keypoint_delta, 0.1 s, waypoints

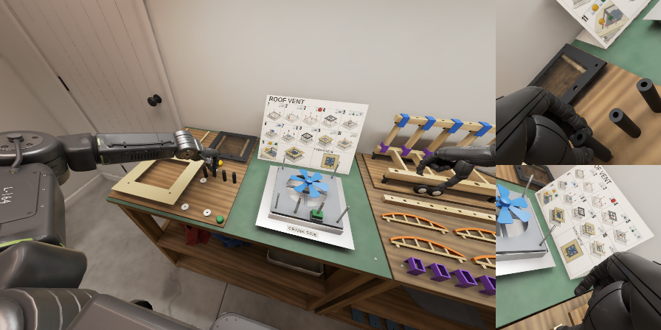R 476 316 292, -1 100 -1, -34 0 94, 24, tips 13 14 105, 13 65 106, 5 37 62, -8 33 56, -18 32 50. L -143 470 492, 0 100 0, -40 0 -92, 6, tips 11 -29 104, 21 -49 106, 5 -45 104, -8 -34 52, -18 -34 47. Base. Camera 542, 0 68 73, 100 0 0

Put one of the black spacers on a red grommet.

R500500500502500496498500504t500500500i500500500m500500499r500500500l500500500 L524449498501499507496499497t503489497i498511496m500502499r500500499l500501499 B500500500
